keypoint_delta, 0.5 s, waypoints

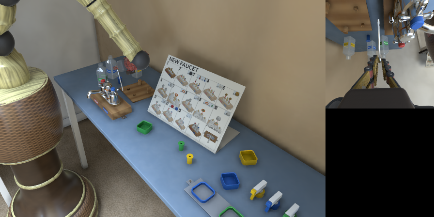R -227 621 1208, -48 49 73, -84 0 -55, 11. Base. Camera 809, 0 59 81, 100 0 0

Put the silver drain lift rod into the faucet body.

R500524440475414518493415530
